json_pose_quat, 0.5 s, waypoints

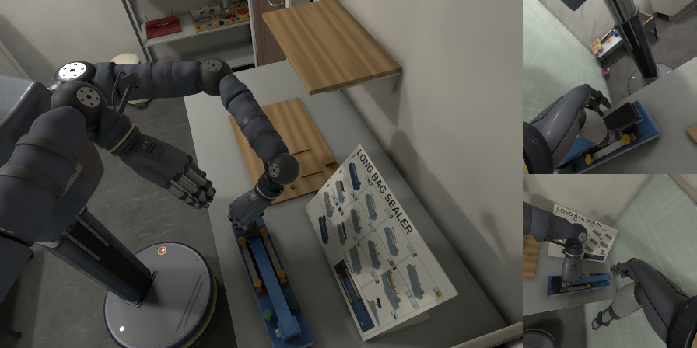R 440 29 439, 0 0 -100, 100 0 0, 96, tips 15 -12 123, 21 106 124, 4 106 125, -13 107 122, -28 104 102. L 508 126 159, 0 0 -100, 80 61 0, 30, tips 15 -15 125, 15 -78 125, 6 -43 74, -10 -40 66, -22 -39 60. Camera 728 -245 931, -24 55 -80, 95 30 -8
{"right": {"position": [0.440, 0.029, 0.439], "rotation": [0.000, -0.707, -0.707, 0.000], "gripper": 0.096, "thumb": [0.015, -0.012, 0.123], "index": [0.021, 0.106, 0.124], "middle": [0.004, 0.106, 0.125], "ring": [-0.013, 0.107, 0.122], "little": [-0.028, 0.104, 0.102]}, "left": {"position": [0.508, 0.126, 0.159], "rotation": [0.000, 0.444, 0.896, 0.000], "gripper": 0.030, "thumb": [0.015, -0.015, 0.125], "index": [0.015, -0.078, 0.125], "middle": [0.006, -0.043, 0.074], "ring": [-0.010, -0.040, 0.066], "little": [-0.022, -0.039, 0.060]}}

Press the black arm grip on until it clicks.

{"right": {"rotation": [0.000, -0.713, -0.702, 0.000]}, "left": {"position": [0.507, 0.125, 0.156], "rotation": [0.001, 0.440, 0.898, 0.002], "gripper": 0.031, "little": [-0.021, -0.039, 0.060]}}
